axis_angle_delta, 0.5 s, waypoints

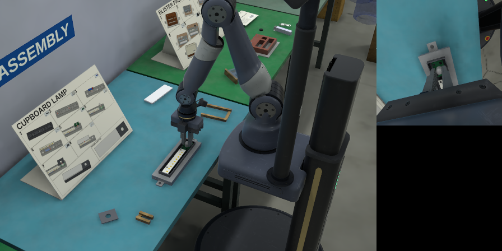R 320 80 42, 0 0 -100, -100 1 0, 15. Base. Camera -289 1272 1204, 35 -69 -63, -89 -45 0

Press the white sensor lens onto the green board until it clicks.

position: 0.0 0.0 0.3; rotation: 0.05 1.00 0.03 0.2; gripper: 0.8
base: 0.0 0.0 0.0
